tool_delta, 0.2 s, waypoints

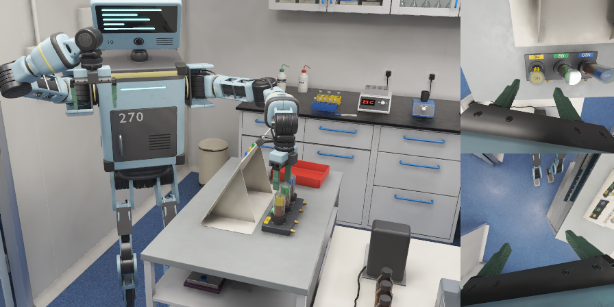R -429 408 1484, 0 100 0, 96 0 29, 110. L 183 661 1452, 0 100 1, 56 -1 83, 68. Base. Camera 840, 1 36 93, 100 -1 0

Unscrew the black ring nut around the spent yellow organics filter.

R500500500 L499500508500499499500 B500500500
